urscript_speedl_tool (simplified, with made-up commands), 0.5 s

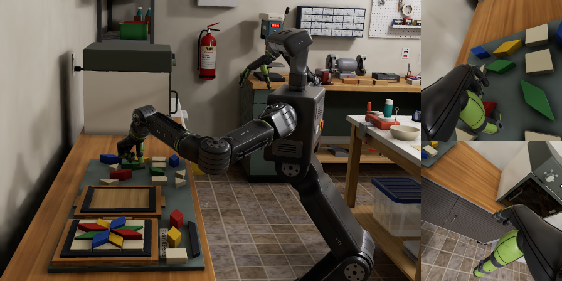R 207 355 2305, 1 100 0, -100 1 6, 96, tips 15 -12 123, 21 106 124, 4 106 125, -13 107 122, -28 104 102. L -239 565 1767, 4 100 1, 60 -2 -80, 31, tips 15 -15 108, 16 -79 109, 7 -44 74, -10 -41 66, -21 -39 59. Base. Camera 615, 1 25 97, 100 -4 0

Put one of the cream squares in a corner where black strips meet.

right: speedl(in_tool([-0.001, 0.000, 0.000, 0.00, 0.00, 0.00]), a=5)
right: rq_move(0)
right: set_thumb([0.000, 0.000, 0.000])
right: set_index([0.000, 0.000, 0.000])
right: set_middle([0.000, 0.000, 0.000])
right: set_ring([0.000, 0.000, 0.000])
right: set_little([0.000, 0.000, 0.000])
left: speedl(in_tool([0.197, -0.129, 0.006, 0.00, -0.06, 0.84]), a=5)
left: rq_move(172)
left: set_thumb([0.000, 0.000, 0.000])
left: set_index([0.000, 0.000, 0.000])
left: set_middle([0.000, 0.000, 0.000])
left: set_ring([0.000, 0.000, 0.000])
left: set_little([0.000, 0.000, 0.000])
set_base([0.000, 0.000, 0.000])
